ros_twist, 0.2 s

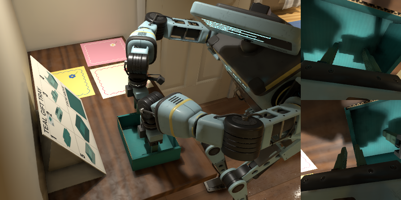R 555 -57 78, 1 0 -100, -4 100 0, 22. L 550 95 15, 0 0 -100, -3 100 0, 64. Base. Camera 768 739 823, -24 -72 -65, -95 30 2

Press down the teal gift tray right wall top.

right_twist: {linear: {x: 0.000, y: 0.001, z: -0.027}, angular: {x: 0.00, y: 0.00, z: 0.00}}
right_gripper: {position: 0.022}
left_twist: {linear: {x: 0.000, y: 0.000, z: 0.000}, angular: {x: 0.00, y: 0.00, z: 0.00}}
left_gripper: {position: 0.064}
cmd_vel: {linear: {x: 0.000, y: 0.000}, angular: {z: 0.00}}
